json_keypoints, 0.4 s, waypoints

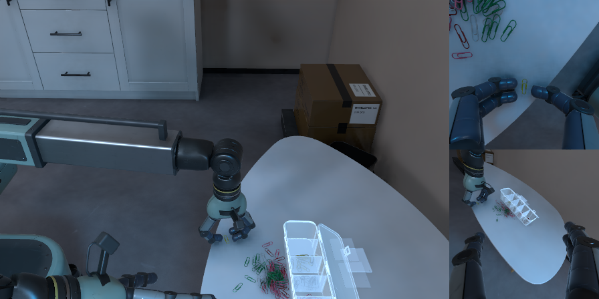R 662 -220 646, 75 43 -50, 65 -63 43, 126, tips 0 -75 146, 12 74 147, -12 74 147. L 734 82 423, 0 1 -100, -95 -33 0, 19, tips 0 19 130, 12 -18 130, -12 -17 130. Camera 743 -559 1144, -2 81 -58, 100 2 0
{"right": {"points": [572.1, -272.3, 706.7, 614.5, -174.6, 615.0, 709.5, -266.1, 677.8], "thumb": [0.0, -74.9, 145.6], "index": [11.5, 73.6, 146.7], "middle": [-11.5, 73.6, 146.7]}, "left": {"points": [733.8, 81.1, 543.0, 715.1, 75.3, 423.0, 752.0, 88.1, 423.0], "thumb": [0.0, 18.8, 129.6], "index": [11.5, -17.6, 130.2], "middle": [-11.5, -17.2, 130.1]}}

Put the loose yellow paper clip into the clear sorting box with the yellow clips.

{"right": {"points": [572.0, -272.2, 706.8, 614.4, -174.6, 615.1, 709.4, -266.1, 678.0]}, "left": {"points": [733.8, 81.0, 536.2, 715.0, 75.1, 416.2, 752.2, 88.0, 416.2], "thumb": [0.0, 18.6, 129.6], "index": [11.5, -17.9, 130.2], "middle": [-11.5, -18.2, 131.0]}}
